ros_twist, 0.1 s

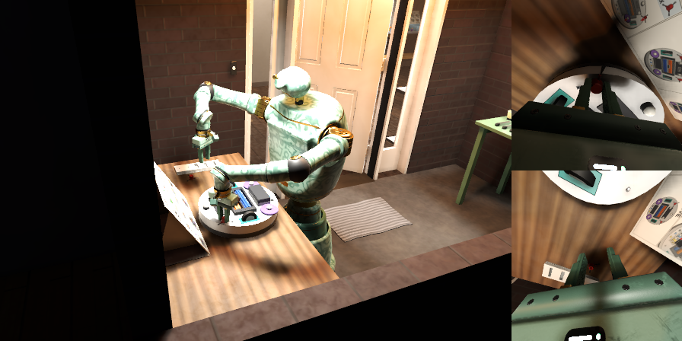R 445 -246 181, 0 0 -100, 93 37 0, 38. L 558 95 88, -3 -1 -100, 35 -94 0, 21. Base. Camera 1245 1178 1022, -54 -69 -49, -80 60 3

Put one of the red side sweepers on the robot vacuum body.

right_twist: {linear: {x: 0.000, y: 0.000, z: 0.000}, angular: {x: 0.00, y: 0.00, z: 0.00}}
right_gripper: {position: 0.038}
left_twist: {linear: {x: -0.008, y: -0.004, z: 0.019}, angular: {x: 0.00, y: 0.00, z: 0.00}}
left_gripper: {position: 0.000}
cmd_vel: {linear: {x: 0.000, y: 0.000}, angular: {z: 0.00}}
